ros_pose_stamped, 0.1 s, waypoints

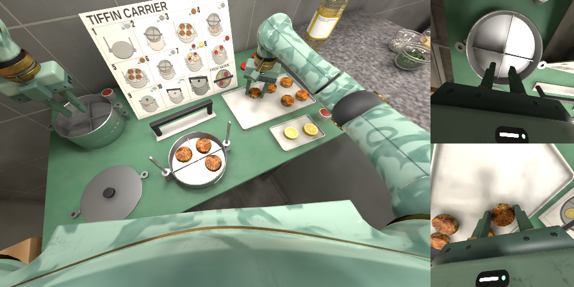R 590 -198 19, 0 0 -100, 36 93 0, 50. L 464 378 115, 0 0 -100, 37 -93 0, 29. Base. Camera 157 -5 437, 46 -4 -89, -8 -100 0
right_pose: {position: {x: 0.5897, y: -0.1982, z: 0.0193}, orientation: {x: 0.184, y: 0.983, z: -0.001, w: 0.001}}
right_gripper: {position: 0.0498}
left_pose: {position: {x: 0.4643, y: 0.3782, z: 0.1147}, orientation: {x: 0.982, y: 0.188, z: 0.000, w: 0.001}}
left_gripper: {position: 0.0286}
base: {forward: 0.0000, left: 0.0000, turn_left: 0.000}

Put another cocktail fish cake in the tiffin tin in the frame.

right_pose: {position: {x: 0.5896, y: -0.1980, z: 0.0393}, orientation: {x: 0.187, y: 0.982, z: -0.001, w: -0.002}}
right_gripper: {position: 0.0466}
left_pose: {position: {x: 0.4636, y: 0.3787, z: 0.1145}, orientation: {x: 0.982, y: 0.188, z: -0.001, w: -0.002}}
